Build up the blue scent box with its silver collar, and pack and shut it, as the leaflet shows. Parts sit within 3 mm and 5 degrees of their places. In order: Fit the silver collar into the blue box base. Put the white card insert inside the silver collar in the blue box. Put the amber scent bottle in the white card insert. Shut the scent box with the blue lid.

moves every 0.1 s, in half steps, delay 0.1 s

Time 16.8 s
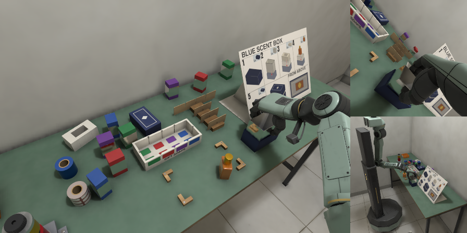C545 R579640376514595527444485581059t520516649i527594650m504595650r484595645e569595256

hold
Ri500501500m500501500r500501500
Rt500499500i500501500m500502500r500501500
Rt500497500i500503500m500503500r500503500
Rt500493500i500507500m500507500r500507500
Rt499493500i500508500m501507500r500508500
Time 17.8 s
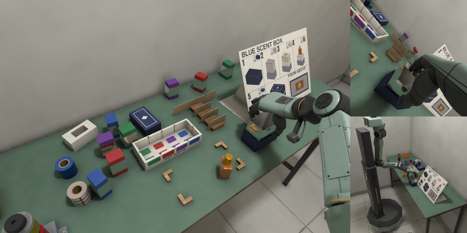C545 R579638376514595526444485581077t519508649i527604650m505604650r484605645e569595256

R482430501498498500500t500498500
R459432501t500499500
R429456499496496501500
R407482499493494503500
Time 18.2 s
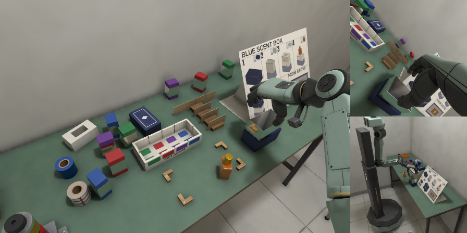C545 R572625376514596526443486581080t519506649i527606650m505605650r484606645e571595257

R398496500493494503500
R396502499495494503500
R396504499495494505500
R399504498495494505500
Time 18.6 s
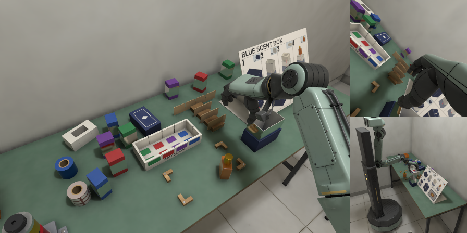C545 R549624375512597522440490579080t519506649i527606650m505605650r484606645e577595260

R399504498495492503500
R396504499495492503500
R396504499493494505500
R398504500493494505500
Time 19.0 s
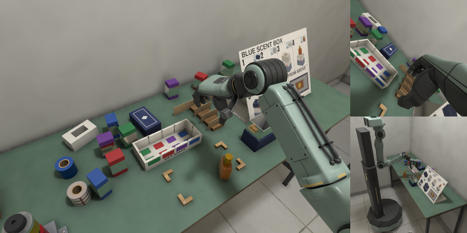C545 R526625375509598518436492577080t519506649i527606650m505605650r484606645e579597268

R398504500495492503500
R398504500495492503500
R399504498493494505500
R399504498493494505500
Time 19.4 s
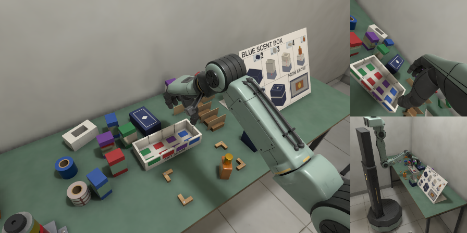C545 R503626374507599514433494574080t519506649i527606650m505606650r484606645e573597280

R398504500495494503500
R398502500495494503500
R398502500495494503500
R398504500495494505500
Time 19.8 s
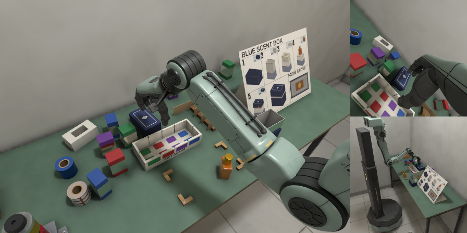C545 R480627374505599510430496571080t519506649i527606650m505605650r484606645e562595290

R398504500493494505500
R398502500493494503500
R398502500495494503500
R400504500495494505500
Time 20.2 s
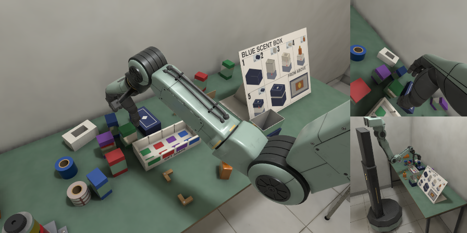C545 R457627373503600505427499568080t519506649i527606650m505606650r484606645e548591299

R400504500495494505500
R407502499495494503500
R419502499495494503500
R436502503497496504500
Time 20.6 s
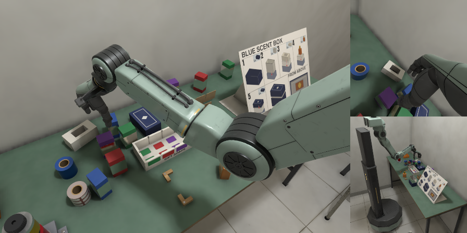C545 R436628372502600501424500565080t519506649i527606650m505606650r484606645e533583306

R457502502499498504500
R475500502500498502500
R491500503
R500500502500500502500
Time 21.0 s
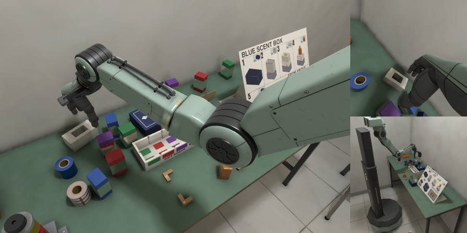C545 R427628372501600500423501563080t519506649i527606650m505606650r484606645e525578310

hold
hold
hold
R502500498 B502500500
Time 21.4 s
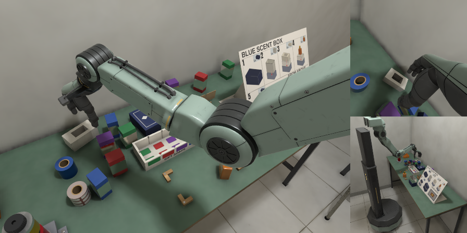C545 R427629372500600500423500563080t519506649i527606650m505606650r484606645e525578310

R505500495 B504500500
R508500491 B505500500
R508500489 B506500500
R510500488 B509500500
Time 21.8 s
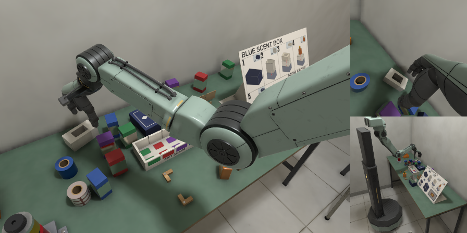C545 R427629372500600500423500563080t519506649i527606650m505606650r484606645e525579310

R515500486 B511500500
R515500484 B511500500
R517502483 B512500500
R520502479 B514500500
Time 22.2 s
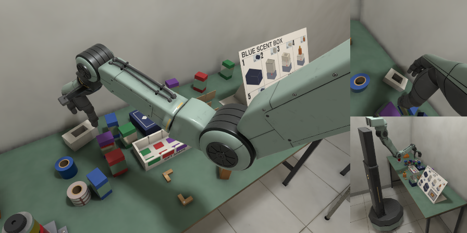C545 R427629372500600500423500563080t519506649i527606650m505606650r484606645e526582310

R520500477 B515500500
R520502477 B515500500
R520500477 B515500500
R520500477 B516500501
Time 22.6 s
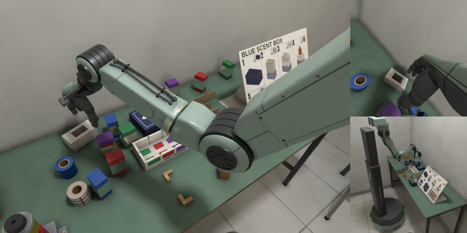C545 R427629372500600500423500563080t519506649i527606650m505606650r484606645e526585311

R522500478 B516500501
R522500478 B515500500
R520500479 B515500500
R518500479 B515500500
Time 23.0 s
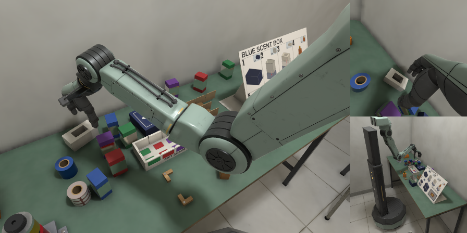C545 R427629372500600500423500563080t519506649i527606650m505606650r484606645e526588313

R518500481 B514500500
R517500483 B512500500
R515500482 B511500500
R513500484 B510500500
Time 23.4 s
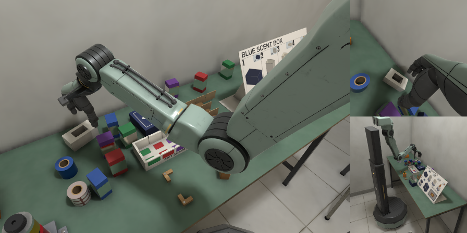C545 R427629372500600500423500563080t519506649i527606650m505606650r484606645e526590314

R510500488 B508500500
R510500492 B506500500
R507500493 B505500500
hold
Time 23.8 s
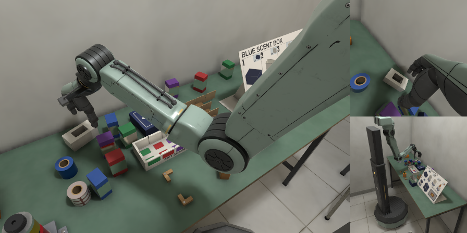C545 R427629372500600500423500563080t519506649i527606650m505606650r484606645e526591315

R502500498
hold
hold
hold
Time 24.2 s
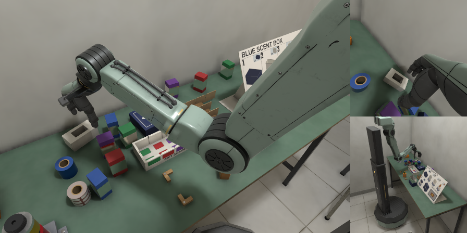C545 R427629372500600500423500563080t519506649i527606650m505606650r484606645e526592315

hold
R500502500
Re502492498
Re504482499
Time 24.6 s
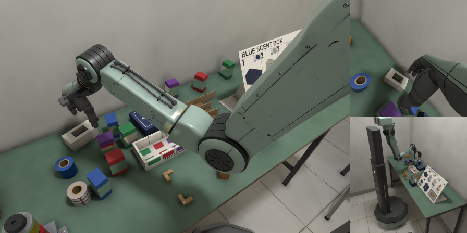C545 R427629372500600500423500563080t519506649i527606650m505606650r484606645e526592315

Re505476497
Re505472497
Re507468497
Re505466497
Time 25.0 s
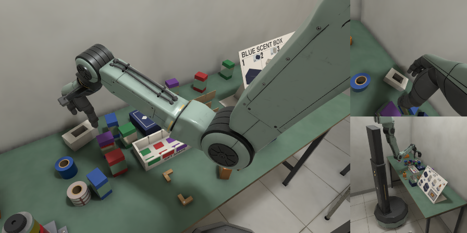C545 R427629372500600500423500563080t519506649i527606650m505606650r484606645e527587314

Re505466497
Re504470499
R500498500e502478498
Re502486498
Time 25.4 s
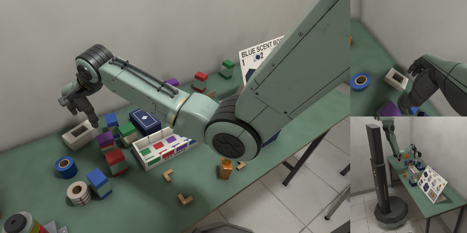C545 R427629372500600500423500563080t519506649i527606650m505606650r484606645e528579314

hold
hold
hold
hold
R480500500
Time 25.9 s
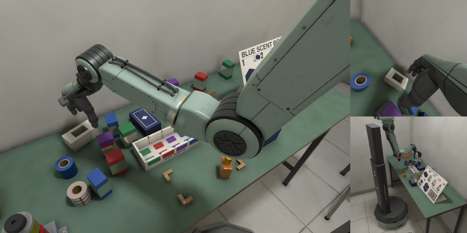C545 R427629372500600500423500563080t519506649i527606650m505606650r484606645e528577314

R457502500
R435514502
R425530501
R443548500
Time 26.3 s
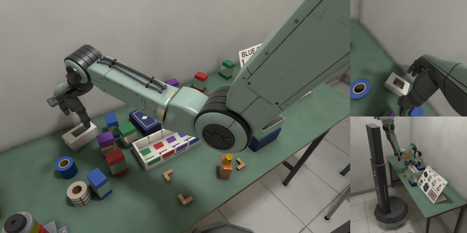C545 R418630372500600500423500563080t519506649i527606650m505606650r484606645e521575316

R471560501
R490552498
R498534500
R502518500
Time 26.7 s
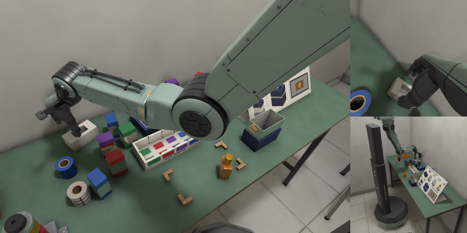C545 R410642372501600500423501563080t519506649i527606650m505606650r484606645e512571319

hold
hold
hold
R502512498t500504500i500496500m500496500r500496500
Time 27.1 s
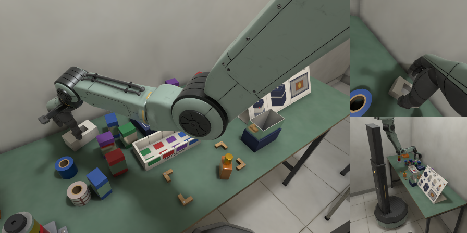C545 R410644372500600500423500563080t519506649i527606650m505606650r484606645e512571319

R500524498t500506500i500494500m500495500r500495500
R500530498m500495500r500495500
R498532500t500505500i500494500m500495500r500495500
R500528500t500504500i500495500m500495500r500495500
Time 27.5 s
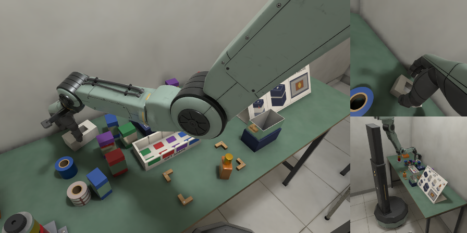C545 R410648372500600500423500563071t520511649i527601650m505601650r484602645e512570320

R500518498t500504500i500495500m500495500r500495500
Rt500504500i500495500m500495500r500495500
R500502500t500504500i500495500m500495500r500495500
Rt500504500i500495500m500495500r500495500
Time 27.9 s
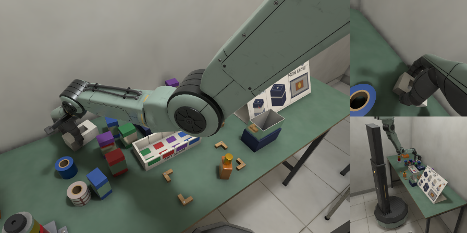C545 R410653371500600500423500563060t520516649i527595650m505595650r484596645e510570320

Rt500504500i500495500m500495500r500495500
Rt500499500i501500500m500499500r500495500
Rt500504500i500499500r500496500
Rt500509499i500497499m500499499r500499500
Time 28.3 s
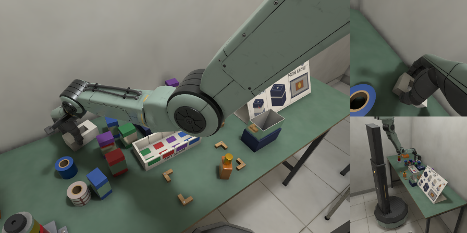C545 R410653372500600500423500563055t520517649i527591650m505591650r484590645e510570320

Rt500512499i500495499m500498499r500499500
Rr500498500
Rt500511499i500494500m500496500
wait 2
R500480500m500497499r500497499
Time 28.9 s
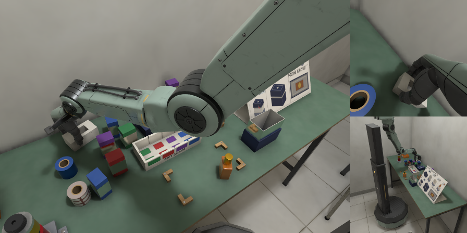C545 R410653371500600500423500563054t520518649i527591650m505591650r484590646e510570320

R500456500
R500430500
R500412500
R502402500
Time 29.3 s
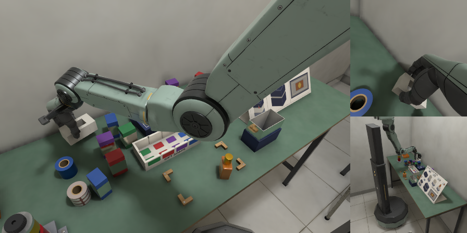C545 R410641371500600500423500563054t520518649i527591650m505590650r484589645e513571319

R506402501
R526410505498502500500
R553426510498504500500
R579458514498504498500
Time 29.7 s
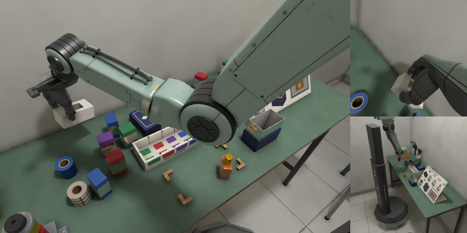C545 R414621372499600500423499564054t520518649i527591650m505590650r484588645e516573318

R596484518496506497500
R602498519496506499500
R602502519498506498500
R603504517498506498500
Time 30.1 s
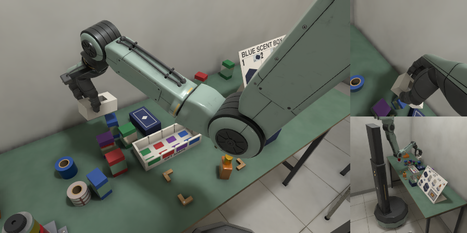C545 R435617376499600498426501567054t520518649i527591650m505590650r484588645e529578315

R603504517496506497500
R603502517496506497500
R603502517498506498500
R601502512498506498500
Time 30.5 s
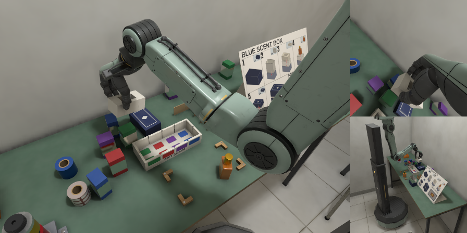C545 R458617380500600497429502571054t520518649i527591650m505590650r484588645e543581309

R602502508498506500500
R603502506498506500500
R603502504498506498500
R603502503498506498500
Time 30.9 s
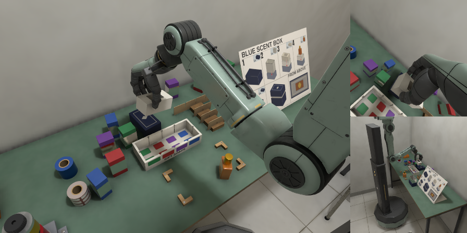C545 R481617382499600495432503574054t520518649i527591650m505590650r484588645e554582300

R604502501498506498500
R602502498498506498500
R602502496496506497500
R603502494t499511499i500493499
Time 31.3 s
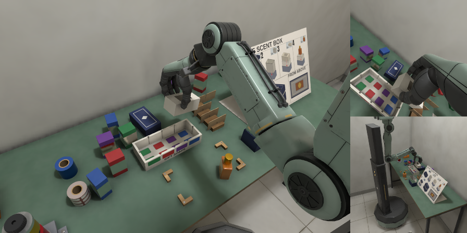C545 R504617381499600494436504577054t520518649i527591650m505590650r484588645e559582289

R603502492498504498500
R601502492499506496500
R597504489499506496500
R596502489498504498500
